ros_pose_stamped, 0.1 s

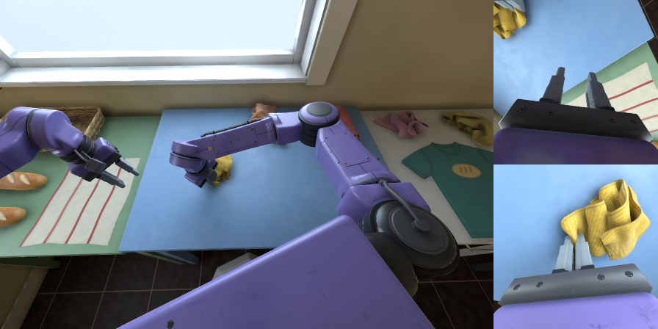R 447 -35 848, 11 -16 -98, 55 -81 19, 8. L 489 186 963, -10 -25 -96, -34 92 -20, 39. Base. Head -24 57. Camera 113 -28 1431, 49 -22 -84, -41 -91 0
right_pose: {position: {x: 0.4470, y: -0.0349, z: 0.8479}, orientation: {x: 0.951, y: 0.293, z: 0.027, w: 0.093}}
right_gripper: {position: 0.0079}
left_pose: {position: {x: 0.4889, y: 0.1858, z: 0.9629}, orientation: {x: 0.165, y: -0.977, z: 0.114, w: 0.068}}
left_gripper: {position: 0.0387}
base: {forward: 0.0000, left: 0.0000, turn_left: 0.000}
head: {pan: -0.419, tilt: 1.002}

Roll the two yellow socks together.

right_pose: {position: {x: 0.4507, y: -0.0399, z: 0.8629}, orientation: {x: 0.949, y: 0.306, z: 0.024, w: 0.077}}
right_gripper: {position: 0.0043}
left_pose: {position: {x: 0.4897, y: 0.1854, z: 0.9628}, orientation: {x: 0.165, y: -0.977, z: 0.114, w: 0.068}}
